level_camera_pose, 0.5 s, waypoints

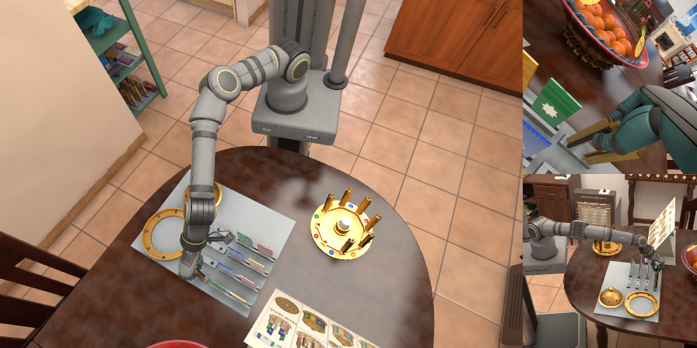R -196 798 150, 0 100 0, -48 0 -88, 4, tips 13 26 105, 13 49 107, 5 36 62. Base. Camera 918, -2 87 49, 100 2 0
R451700287500600500452500412004t500500500i500500500m500500500 B500500500

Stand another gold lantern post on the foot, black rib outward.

R451696287500600500452500412000t501508498i501491497m500500496
